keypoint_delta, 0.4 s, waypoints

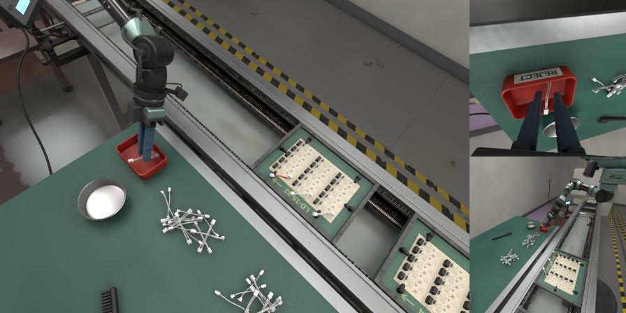R -164 567 322, -17 88 -44, 59 -27 -76, 18. Camera 604, 9 86 50, 99 -11 0

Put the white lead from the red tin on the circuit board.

R501508499503499496498501503
